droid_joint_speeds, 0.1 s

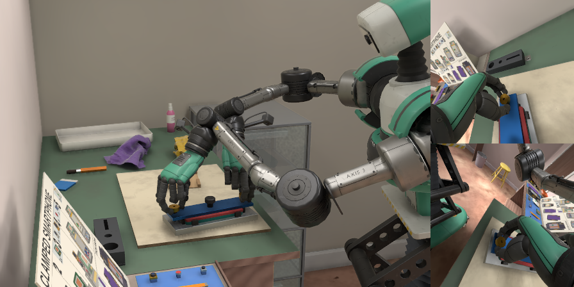R joints 93 50 -88 106 114 -64 -54, 435 -69 63, 0 0 -100, -23 97 0, 21, tips 15 30 124, 24 66 126, 6 65 125, -10 40 66, -22 39 59. L joints 70 2 -56 75 10 -111 86, 603 16 66, 1 0 -100, -73 -69 -1, 23, tips 15 -27 124, 24 -64 125, 6 -65 125, -10 -40 66, -21 -39 59. Torso joints 204. Base. Camera 467 1238 599, 3 -96 -29, -100 -3 0

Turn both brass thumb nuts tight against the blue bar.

[0.06, 0.09, -0.08, 0.13, -0.07, 0.19, 0.27, 0.95, 0.004, 0.013, -0.006, 0.000, 0.000, 0.000, 0.000, -0.013, -0.006, 0.000, 0.000, 0.000, 0.000, 0.000, 0.000, -0.02, 0.08, -0.03, 0.11, 0.06, 0.10, -0.19, 0.95, 0.002, -0.020, -0.001, 0.000, 0.010, -0.005, 0.000, 0.014, -0.002, 0.000, 0.000, -0.010, -0.002, 0.000, -0.015, 0.002, 0.000, 0.000, 0.00]
